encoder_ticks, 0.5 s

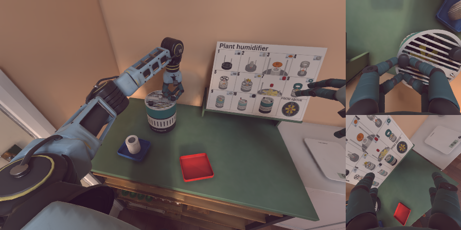R joints 126 48 -104 109 -95 70 4, 555 -149 1185, 63 11 -77, -36 -84 -41, 112, tips 19 -66 131, 19 66 131, -19 66 131, -19 -66 131. L joints 76 38 -54 59 -114 107 144, 593 341 1018, 0 0 -100, -65 76 -1, 19, tips 18 18 130, 19 -17 132, -19 -7 127, -19 6 127. Torso joints 712. Base. Head 32 44. Camera 124 44 1416, 61 38 -69, 53 -85 0
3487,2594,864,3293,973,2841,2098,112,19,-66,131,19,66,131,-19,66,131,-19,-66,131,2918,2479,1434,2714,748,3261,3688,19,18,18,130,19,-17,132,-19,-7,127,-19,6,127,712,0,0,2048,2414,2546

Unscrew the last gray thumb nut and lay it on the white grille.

3488,2594,864,3293,973,2841,2098,112,19,-66,131,19,66,131,-19,66,131,-19,-66,131,2917,2484,1448,2722,742,3274,3833,4,18,9,127,19,0,125,-19,-3,126,-19,1,125,712,0,0,2048,2412,2547
